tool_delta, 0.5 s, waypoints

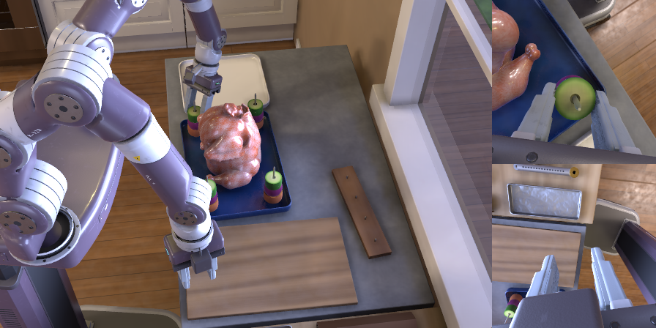R -89 1061 642, 0 100 0, -92 0 -39, 40. L -137 1300 1313, -22 93 -29, -80 0 60, 42. Base. Camera 2195, 0 76 65, 100 0 0

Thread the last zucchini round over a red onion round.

R500500500500500500500 L501500500500500500511 B500500500
